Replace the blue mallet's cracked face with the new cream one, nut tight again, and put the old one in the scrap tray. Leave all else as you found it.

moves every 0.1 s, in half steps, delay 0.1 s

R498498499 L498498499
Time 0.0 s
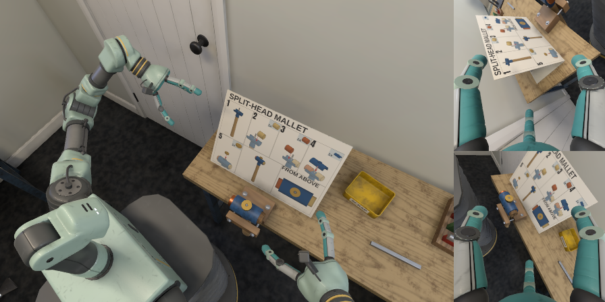C561 R532667280483563576598510514142t500418647i571541647m429541647e544681188 L456675394572563471439537430142t500582647i571459647m429459647e363683396

R498496499 L498494499
R499488497e500490500 L498488499e504490502
R497476496e500478500 L498476499e502480501
R497462496e500466500 L498462499e502466501
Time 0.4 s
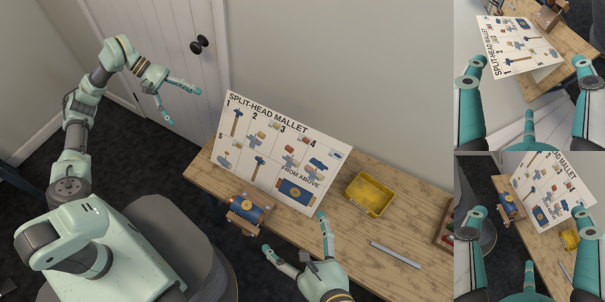C561 R532666280483563576598510514142t500418647i571541647m429541647e544679188 L456673394572563470439537430142t500582647i571459647m429459647e363682397

R496452498e500454500 L496452498e504456502
R498444499e501442498 L497442496e505448503
R498446499e501444498 L499446497e505452503
R499450497e501448498 L498450499e505454503
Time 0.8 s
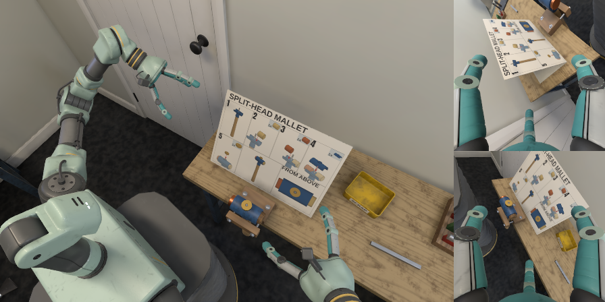C561 R532656281483563576598510514142t500418647i571541647m429541647e544670188 L456664394572563471439537430142t500582647i571459647m429459647e363673397

R499458497e500460500 L498460499e504464500
R499454497e500456500 L498452499e504458500
R498450499e501452503 L499448497e504452500
R496446498e501448503 L499446497e502448501
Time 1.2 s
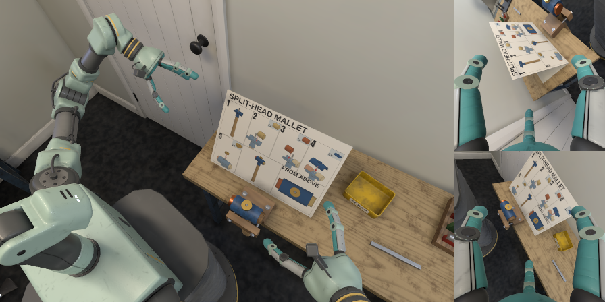C561 R532648280483563576598510514142t500418647i571541647m429541647e544661187 L456655394572563471439537430142t500582647i571459647m429459647e363665397

R496450498e501452503 L497450496e502452501
R497452496e500454500 L496454498e502456501
R499454497e500456500 L498454499e504458502
R499458497e500460500 L498458499e503460499
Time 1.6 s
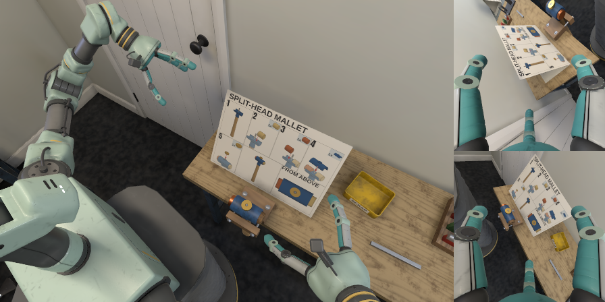C561 R532640280483563576598510514142t500418647i571541647m429541647e544653187 L456647394572563471439537430142t500582647i571459647m429459647e363656397

R498452499e500452500 L498450499e504454500
R498448499e501450503 L498446499e503450499
R498442499e502444501 L498442499e504446502
R497448496e502450501 L498448499e504452502
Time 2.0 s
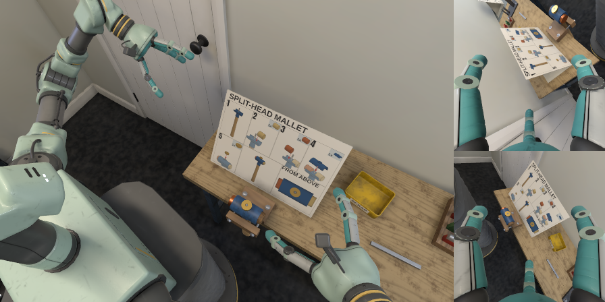C561 R532631281483563576598510514142t500418647i571541647m429541647e544644188 L456638394572563471439537430142t500582647i571459647m429459647e363647397

R497458496e500458500 L496458498e502460501
R497460496e500462500 L496460498e503462499
R498454499e499456502 L497454496e503456499
R498446499e501448503 L499444497e504450500
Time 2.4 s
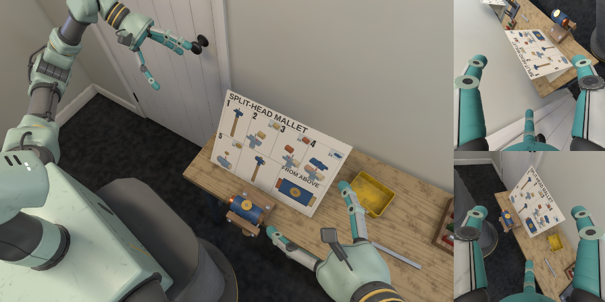C561 R532623280483563576598510514142t500418647i571541647m429541647e544636187 L456630394572563471439537430142t500582647i571459647m429459647e363639397

R498446499e501448503 L499446497e504448500
R497454496e501458503 L498454499e501454498
R497466496e499470502 L498466499e499464497
R497480496e499482502 L498478499
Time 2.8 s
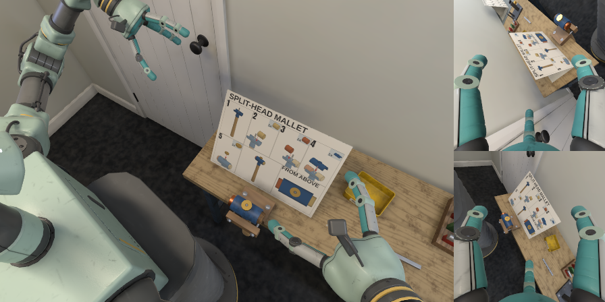C561 R532614280483563576598510514142t500418647i571541647m429541647e544628188 L456622394572563471439537430142t500582647i571459647m429459647e363630397

R498490499
hold
hold
hold
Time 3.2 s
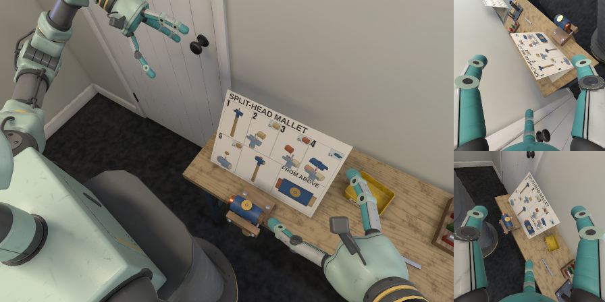C561 R532614281483563576598510514142t500418647i571541647m429541647e544627188 L456621394572563471439537430142t500582647i571459647m429459647e363629396

hold
hold
B500498504
B499494512
B497489524
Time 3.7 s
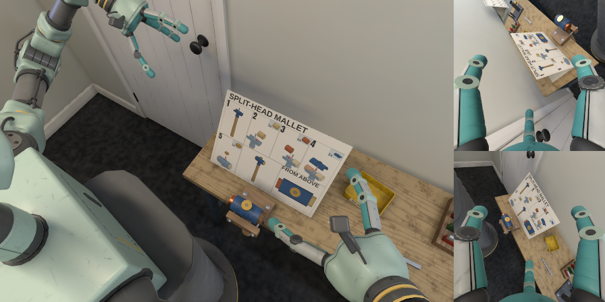C561 R532613282482563575598510515142t500418647i571541647m429541647e545627189 L455621394572563471440537430142t500582647i571459647m429459647e362629395

B496484535
B495479545
B495475553
B494471562
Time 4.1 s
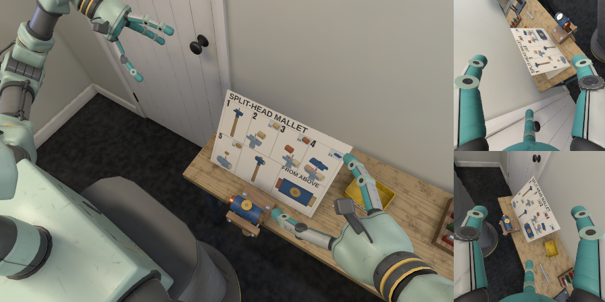C561 R534613288473563573596510527142t500418647i571541647m429541647e558627198 L444621390575563480448537423142t500582647i571459647m429459647e351629380

B494468569
B494465575
B494463580
B493461583
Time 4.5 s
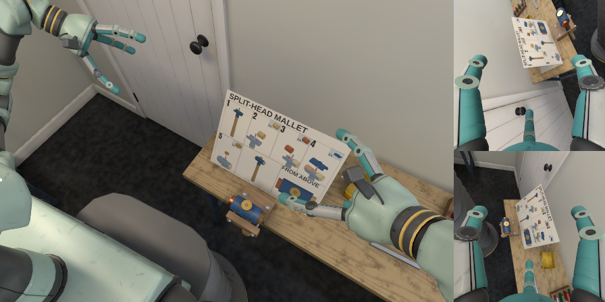C561 R536613300458563565588510546142t500418647i571541647m429541647e578627217 L426621382578563496466537414142t500582647i571459647m429459647e338629353

B493460585
B493460585
B494461584
B494462581
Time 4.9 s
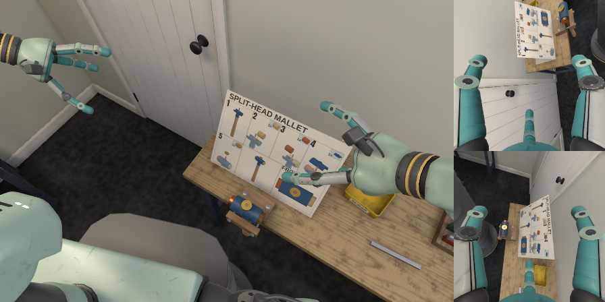C561 R535613314444563553574510566142t500418647i571541647m429541647e596627243 L409621367576563515487537408142t500582647i571459647m429459647e330629318

B494464577
B494467571
B494471564
B495474556
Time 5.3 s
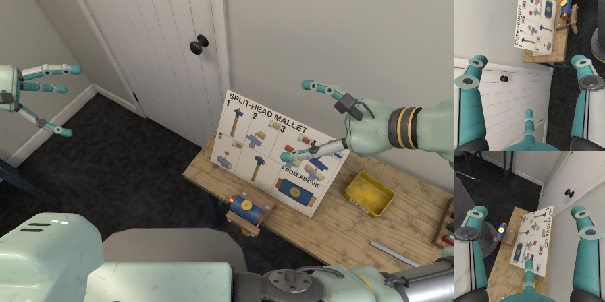C561 R532614326434563541559510580142t500418647i571541647m429541647e606627269 L398621352571563530506537407142t500582647i571459647m429459647e330629287

L495498496 B495478547
B496483537
B497488526
B499493516
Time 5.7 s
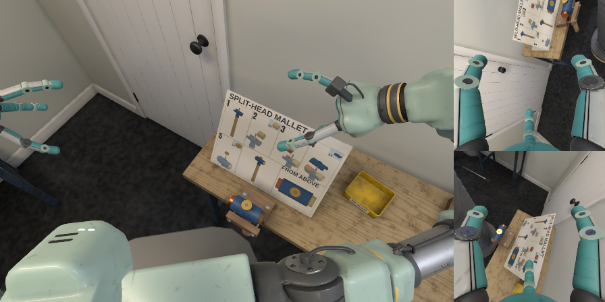C561 R529614332430563533550510586142t500418647i571541647m429541647e609627283 L393621342567563538517537409142t500582647i571459647m429459647e333629270

hold
hold
hold
hold
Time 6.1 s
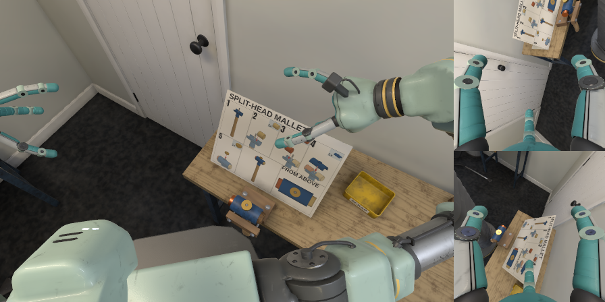C561 R528613333430563532549510587142t500418647i571541647m429541647e609627285 L391621342567563539518537409142t500582647i571459647m429459647e333629269

hold
hold
hold
hold
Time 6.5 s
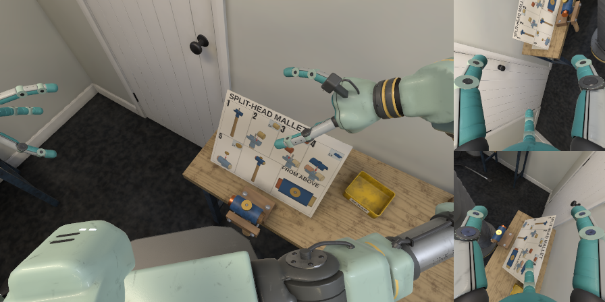C561 R528613332430563532549510587142t500418647i571541647m429541647e609627285 L392621341567563539518537409142t500582647i571459647m429459647e333629269

hold
hold
R500508496499502502500t500507500i494497500m506497500 L509504495508508506500t500493500i494503500m506503500
R500520491497504505500t500512500i490494500m510494500 L524512492515518514500t500488500i489506500m511506500
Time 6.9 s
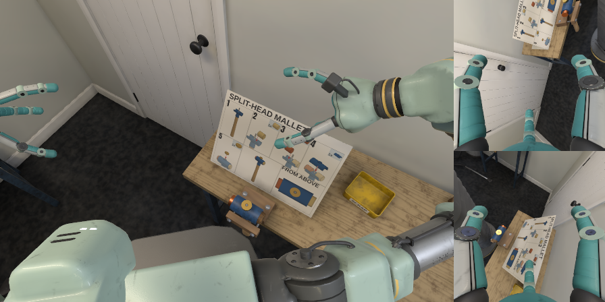C561 R528614333430563533549510586142t500420647i570540647m430540647e609627285 L392621341567563539517538409142t500581647i570460647m430460647e333629269

R502540487495508511500t500511500i490494500m510494500 L545526488528536529500t500489500i490506500m510506500
R503556484490510515500t500509499i491495499m509495499 L565536485540552541500t500491500i491506500m509506500
R505574480488514521500t500506500i491495500m509495500 L584548482553570552500t500494500i491506500m509506500
R504586478487516523500t500505500i490495500m510495500 L594556479561582558500t500495500i490506500m510506500e549546570
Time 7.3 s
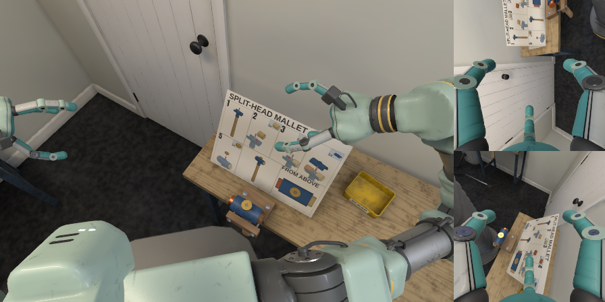C561 R528623330426558534553519583116t500433647i557533647m443533647e605644284 L402628339563569535480558421116t500567647i557467647m443467647e336634275

R503590475486518524500t500505500i490494500m510494500 L602562476564590561500t500495500i490505500m510505500e561550580
R502592472483518525500t500507500i490494500m510494500 L603562474562594561500t500493500i490505500m510505500e566546580
R500592471483516525500t500508500i490494500m510494500 L602562476558598559500t500492500i490505500m510505500e572540581
R499592471483516525500t500508500i490494500m510494500 L602562476555602557500t500492500i490506500m510506500e582534583
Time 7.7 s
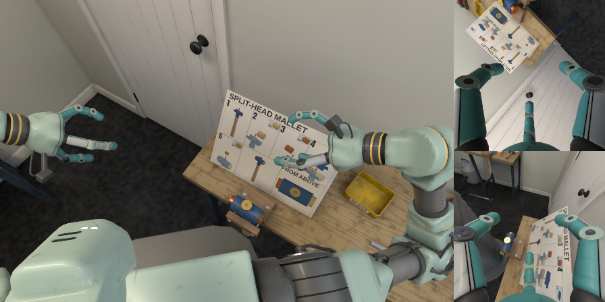C561 R529640326421549537557536574093t500441647i545526647m455526647e594669271 L420639335554579530425561474093t500559647i545474647m455474647e348642289

R499590471486516524500t500508500i496498500m504498500 L602562476551604555500t500492500i490506500m510506500e591534583
R499590471486516524500t500508500i496497500m504497500 L602562476547606554500t500492500i491506500m509506500e598534578
R499590471486514524500t500509500i497498500m503498500 L602560478545608550500t500491500i496503500m504503500
R498590468486514524500t500505500i499499500m501499500 L602562478541610548500t500491500i496502500m504502500e598518564
